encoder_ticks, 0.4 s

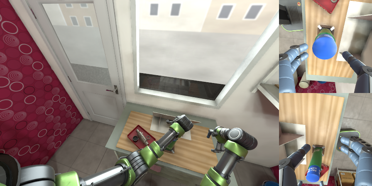R joints 40 5 121 25 -94 148, 436 -456 325, 0 0 -100, -100 -2 0, 71, tips 0 -45 146, 12 43 146, -12 44 147. L joints -50 33 73 -25 -75 -141, 519 -236 289, -1 1 -100, 98 -18 -1, 80, tips 0 49 145, 12 -48 147, -12 -48 147. Torso joints 827. Base. Camera 118 3 1021, 75 6 -66, 8 -100 0
2500,2103,3429,2333,984,3731,71,0,-45,146,12,43,146,-12,44,147,1477,2425,2877,1764,1193,448,80,0,49,145,12,-48,147,-12,-48,147,827,0,0,2048

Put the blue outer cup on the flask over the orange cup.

2500,2103,3429,2333,984,3731,71,0,-44,146,12,43,146,-12,44,147,1481,2427,2894,1765,1174,441,89,0,57,145,12,-56,147,-12,-56,147,827,0,0,2048
